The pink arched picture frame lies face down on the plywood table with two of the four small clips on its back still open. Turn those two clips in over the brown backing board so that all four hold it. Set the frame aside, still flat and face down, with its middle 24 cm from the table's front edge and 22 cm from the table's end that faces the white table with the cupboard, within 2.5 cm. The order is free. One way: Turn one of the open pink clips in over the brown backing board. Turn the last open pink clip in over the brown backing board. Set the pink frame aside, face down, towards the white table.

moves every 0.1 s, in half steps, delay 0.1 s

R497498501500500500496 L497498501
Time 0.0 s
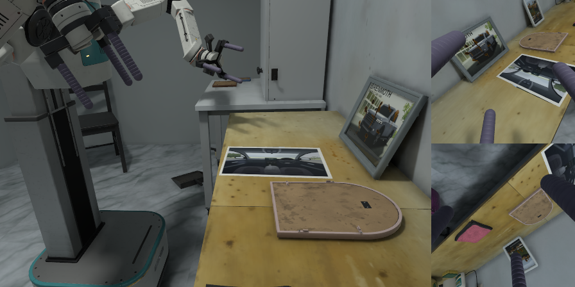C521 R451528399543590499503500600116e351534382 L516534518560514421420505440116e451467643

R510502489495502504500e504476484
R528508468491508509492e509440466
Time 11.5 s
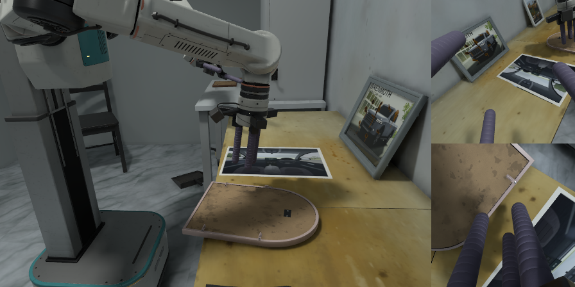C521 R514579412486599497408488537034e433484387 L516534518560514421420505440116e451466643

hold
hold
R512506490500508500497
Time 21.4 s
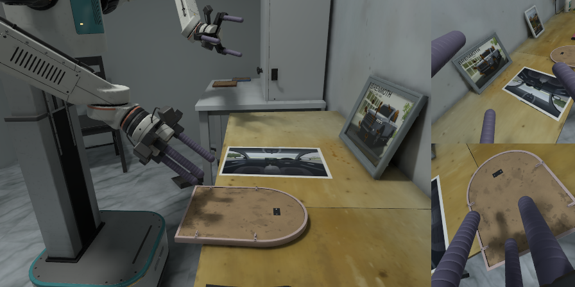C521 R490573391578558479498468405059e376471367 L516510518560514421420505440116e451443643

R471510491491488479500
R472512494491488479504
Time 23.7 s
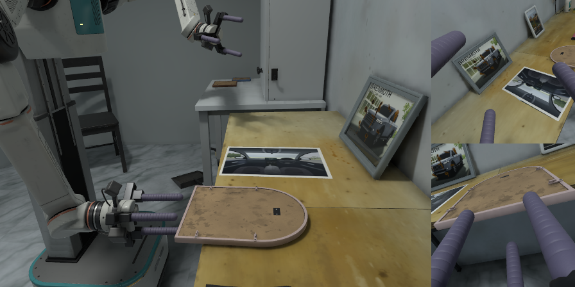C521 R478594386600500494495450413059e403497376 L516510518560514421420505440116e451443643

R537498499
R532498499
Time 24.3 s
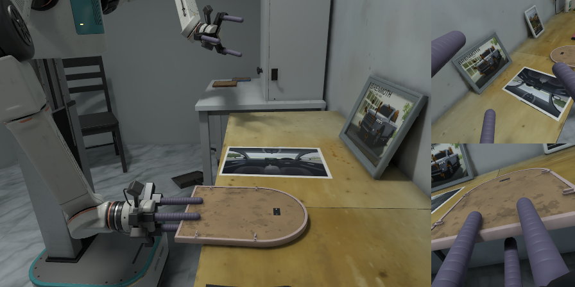C521 R488594385600500494495450413050e407498378 L516510518560514421420505440116e451443643

hold
hold
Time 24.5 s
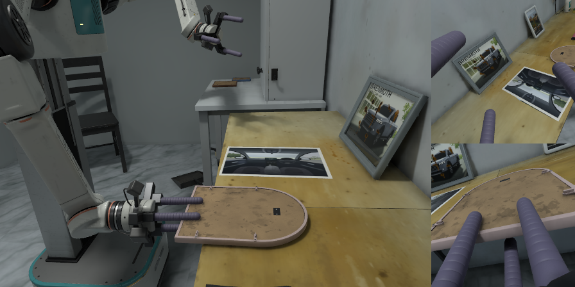C521 R488594385600500494495450413050e407498378 L516510518560514421420505440116e451443643

hold
hold
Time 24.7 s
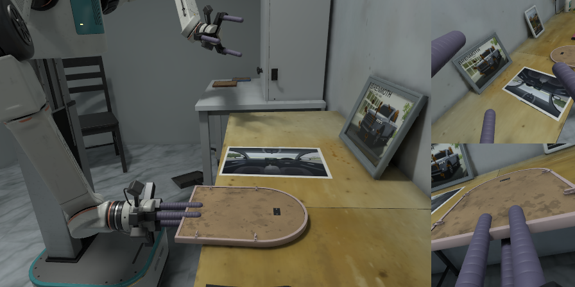C521 R488594385600500494495450413025e407498378 L516510518560514421420505440116e451443643

hold
R497494501500500500490
R497478501
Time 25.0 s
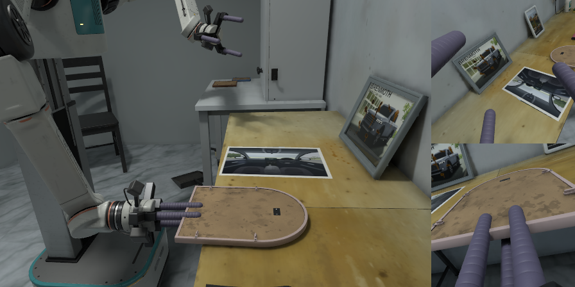C521 R488594385600500494495450414025e407497378 L516510518560514421420505440116e451443643

R499458502
R499444502
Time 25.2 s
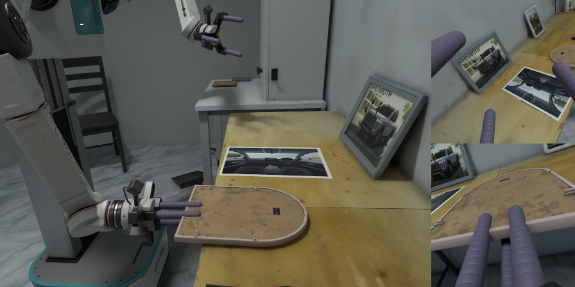C521 R488593385600501494496450413025e406496377 L516510518560514421420505440116e451443643

R499440502
R499460502
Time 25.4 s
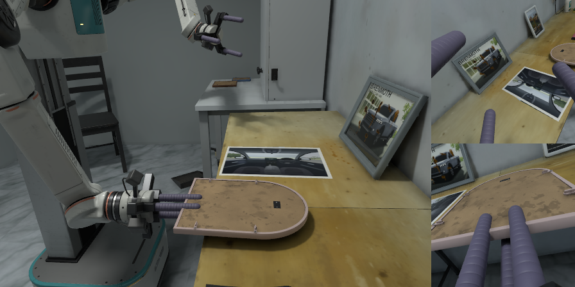C521 R488587385600502494496450413024e403491375 L516510518560514421420505440116e451443643

R499482502
hold
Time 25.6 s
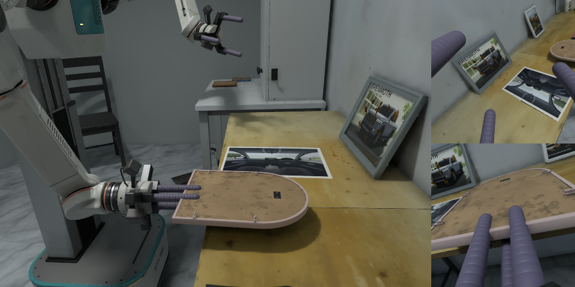C521 R488583385600502494496450413024e401488373 L516510518560514421420505440116e451443643

hold
R502496530e504514505 L496478503
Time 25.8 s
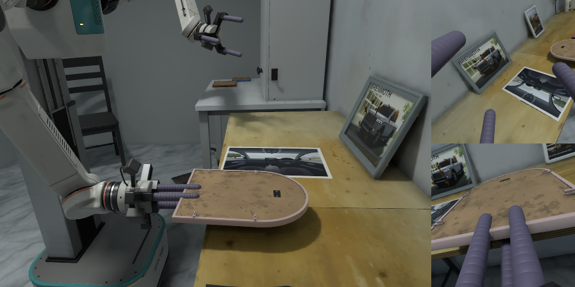C521 R488583386600502494496450413024e401488373 L516510518560514421420505440116e451443643

R505496564 L496458503
R508494592500500496500 L496448503
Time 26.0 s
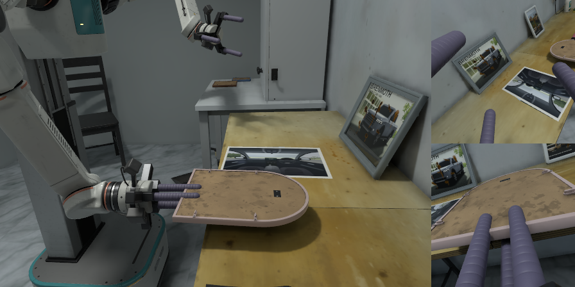C521 R488583388600502494496450413024e401488373 L516509518560514421420505440116e451442643

R509494607 L498448504
R512496610500498496500 L498454504
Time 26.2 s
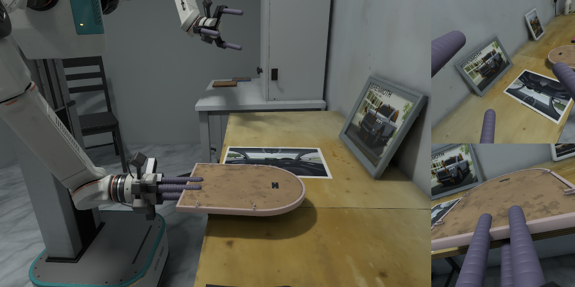C521 R489583400600501494495450413024e405492375 L516502518560514421420505440116e447437644

R512496610 L499460502
R511494612499496497500e535536528 L497476501
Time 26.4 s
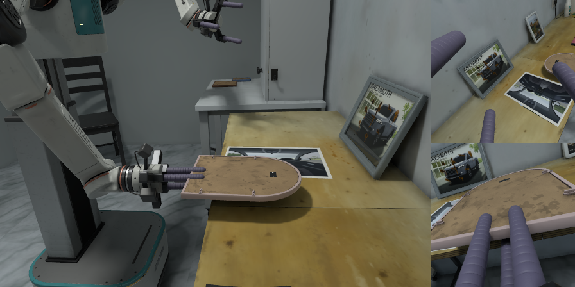C521 R490583409600501494495450413024e407493377 L516498518560514421420505440116e446436645

R511494612e534538529 L497490501
R509496611500496496500e539542537
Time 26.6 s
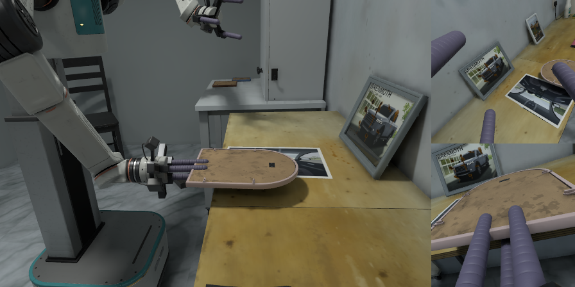C521 R492583421600501495496450413024e411497380 L516495518560514421420505440116e445434645

R509496611e541544542
R510496609e541544547
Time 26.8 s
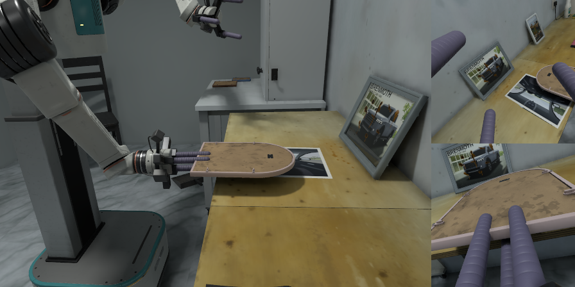C521 R493583434600500495496450413024e415501383 L516495518560514421420505440116e445435645

R510496609e541544551
R511494612e539544555
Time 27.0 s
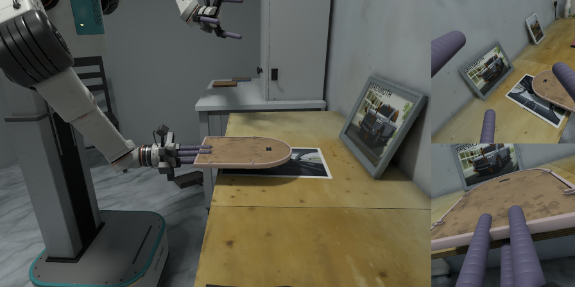C521 R494583446600500496496450413024e419506388 L516495518560514421420505440116e445435645

R509494611500498496500e537544558
R510496609e534546563
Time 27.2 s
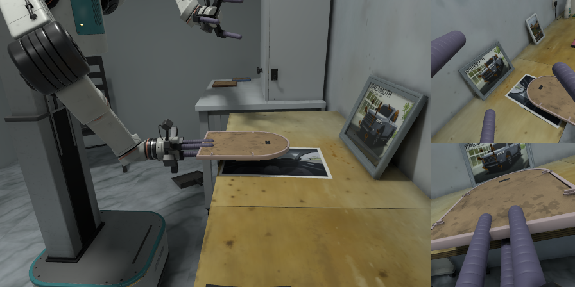C521 R495583458600500496496450413024e424511394 L516495518560514421420505440116e445434645

R510496609499498497500e531544566
R510496609e529542570
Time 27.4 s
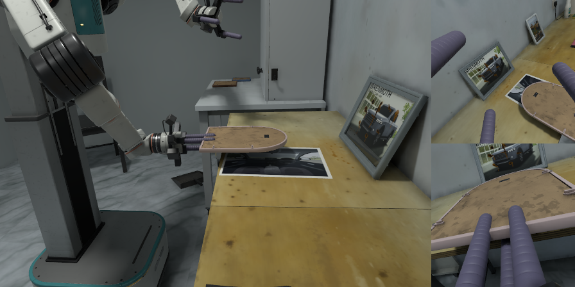C521 R496583470600499496496450413024e427516401 L516495518560514421420505440116e445435645

R510494609e527540573
R510496609500496496500e525538577
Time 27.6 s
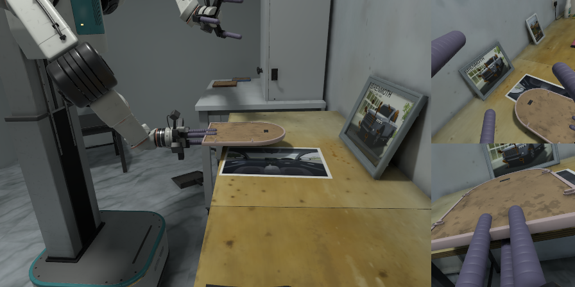C521 R498583482600499496496450413024e430521409 L516495518560514421420505440116e445434645

R508496608e523534580
R508496608e520532585
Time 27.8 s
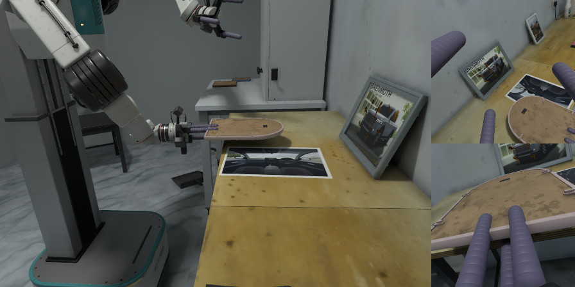C521 R499583494600499497497450413024e433525417 L516495518560514421420505440116e445434645

R508494608e517530588
R508496608e514526589
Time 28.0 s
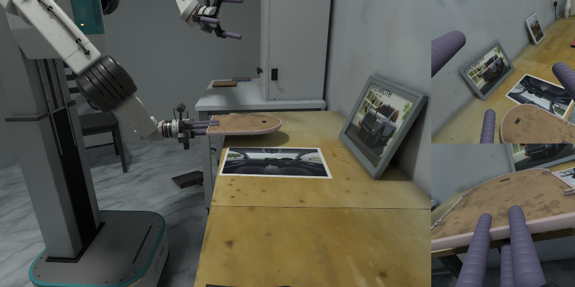C521 R501583509600498497497450413024e436531432 L516495518560514421420505440116e445434645

R509498607499498497500e510522591
R509506595e503520588
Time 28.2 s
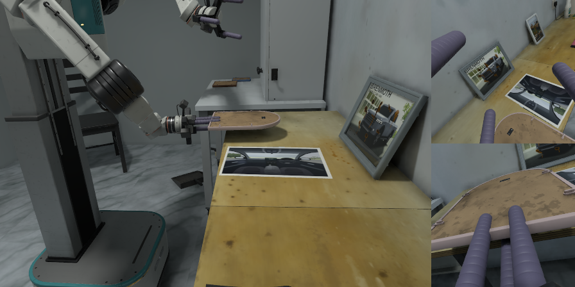C521 R502583522600499498497450413024e437533442 L516495518560514421420505440116e445435645

R505518577e496518580
R502532544e491516556
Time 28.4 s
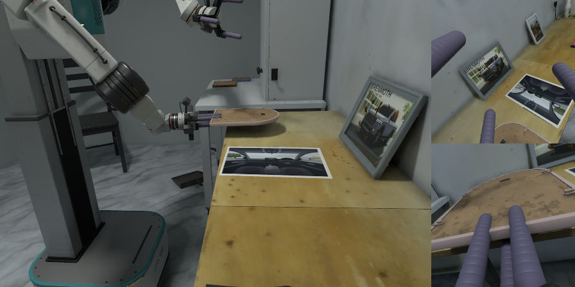C521 R503584530600498498497450414024e437534447 L516495518560514421420505440116e445435645

R500542513e488512535
R497538496e490510519
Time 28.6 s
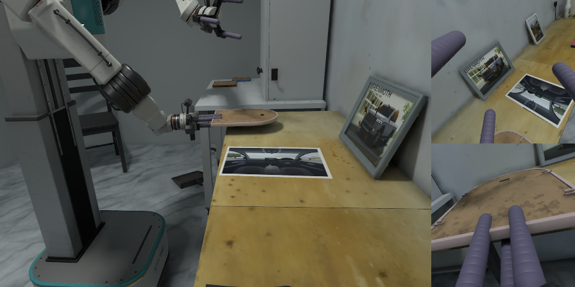C521 R503587536600498498497450414024e436536454 L516495518560514421420505440116e445434645

R498524495500500500529e491506513
R497512496
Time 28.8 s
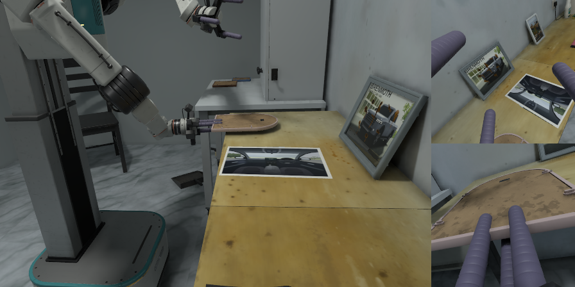C521 R503592536600498498498450414024e434538456 L516495518560514421420505440116e445434645

hold
hold
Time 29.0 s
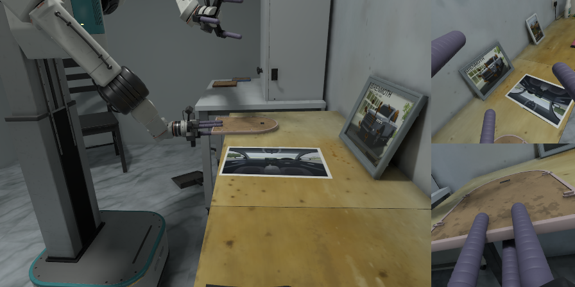C521 R503594536600499498498450414046e434538457 L516495518560514421420505440116e445434645

R494498499500500500503
R471498498
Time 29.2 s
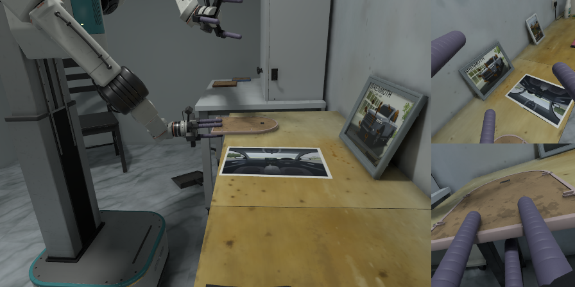C521 R503594536600499498498450414054e433538457 L516495518560514421420505440116e445434645

R448498500500500500506 L496498498
R441492500502502505500
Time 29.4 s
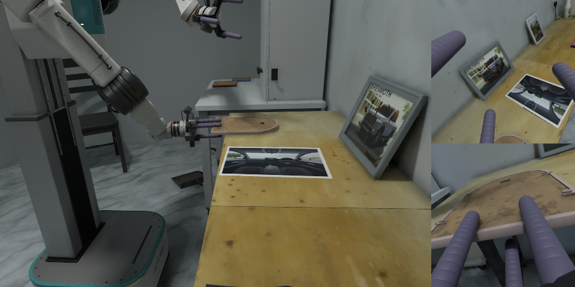C521 R501594536600499498498450414057e433538456 L516495518560514421420505440116e445434645

R449484502501506512504
R474478507501508519500
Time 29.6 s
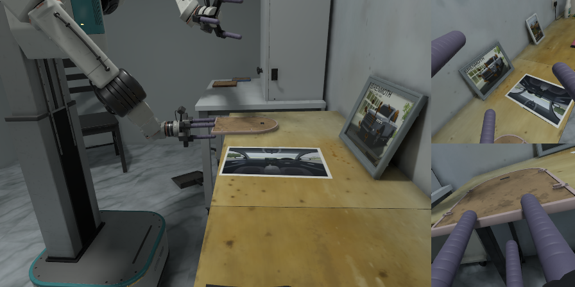C521 R493593536600502497499450413066e431540454 L516495518560514421420505440116e445434645

R500474509503510524503e506496492
R510472507501510523500
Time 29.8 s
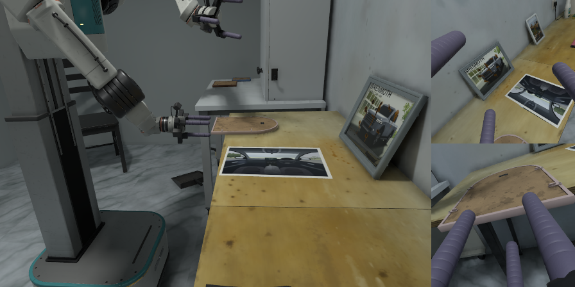C521 R491591537600508495500450413067e432539454 L516495518560514421420505440116e445435645

R506476506500508521500
R503484504501504512500
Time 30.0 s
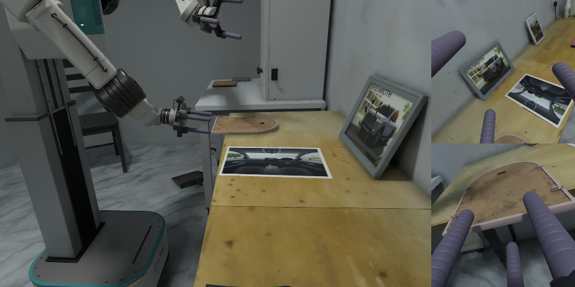C521 R492588538598517491501450413069e433539453 L516495518560514421420505440116e445435645

hold
hold
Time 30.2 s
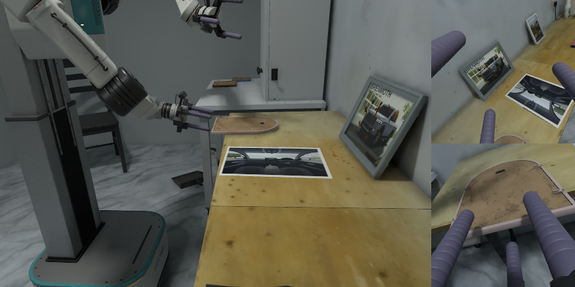C521 R492587538597523490502451413069e433538453 L516495518560514421420505440116e445435645

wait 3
R499498497 L496496495
R500498496
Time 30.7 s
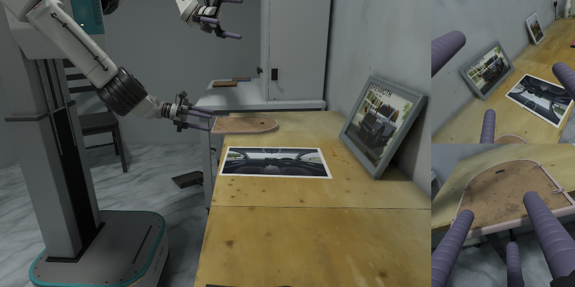C521 R492587538597523490502451413069e433538453 L516495518560514421420505440116e445435645

hold
L496498498
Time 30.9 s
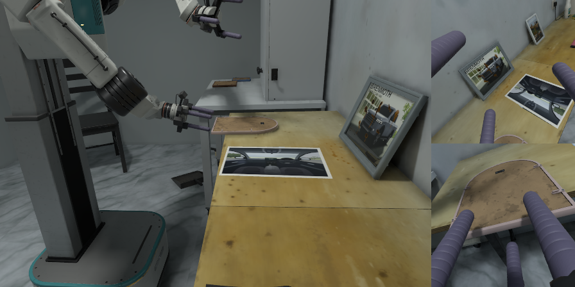C521 R493587538597523490502451413069e434538453 L516495518560514421420505440116e445434645

hold
R500498500502500501500
R506500501503500506500
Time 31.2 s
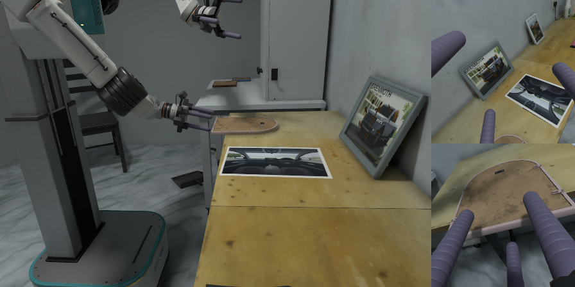C521 R493587538597523490502451413069e434538453 L516495518560514421420505440116e445434645

R516500499504502514500
R537502495502502522500
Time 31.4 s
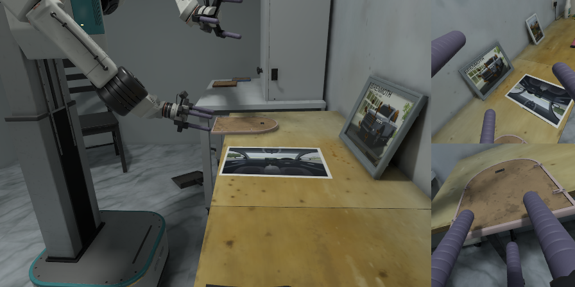C521 R493587538596525490503452413069e434537453 L516495518560514421420505440116e445434645

R561504492503500529500e518480483
R581504488505498534500e520478479
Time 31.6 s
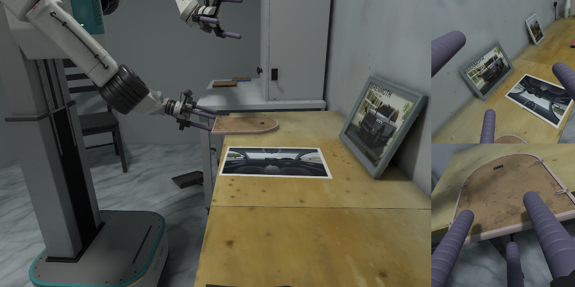C521 R497587538594532489506453412069e436536452 L516495518560514421420505440116e445434645

R591506487505498537500e525476484
R593504486505498537500e526474493
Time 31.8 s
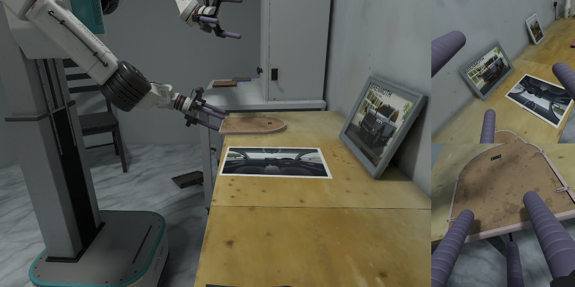C521 R508588537588547490514456411069e439532449 L516495518560514421420505440116e445434645

R593504486505500539500e525474504
R588504488505500539500e527474514
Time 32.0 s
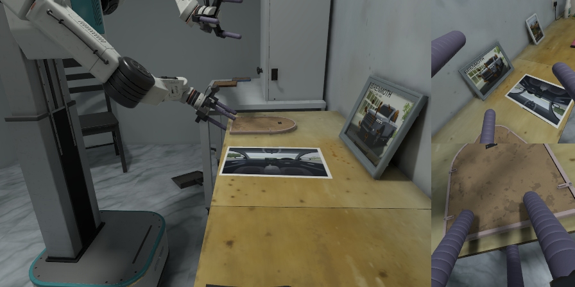C521 R516589536582556491518459411069e441531449 L516495518560514421420505440116e445434645

R582502491506498535500e529472522
R566500490506498528500e530466520
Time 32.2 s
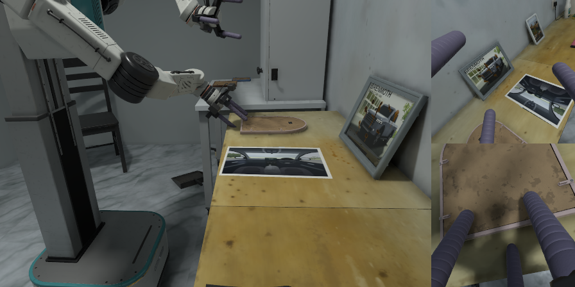C521 R526590535573568491524463410070e444528451 L516495518560514421420505440116e445434645

R545498492503498520500e529464518
R523498494502500510500e519478512
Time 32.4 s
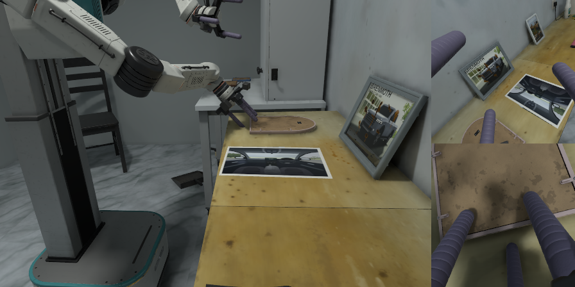C521 R534590534565576493528468410070e447524453 L516495518560514421420505440116e445434645

hold
hold
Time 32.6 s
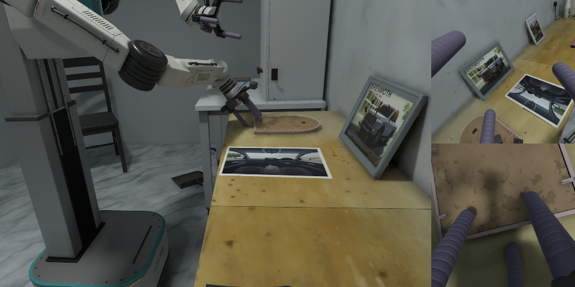C521 R538590534561579494530470410069e450521454 L516495518560514421420505440116e445434645

hold
R479486500e507486490
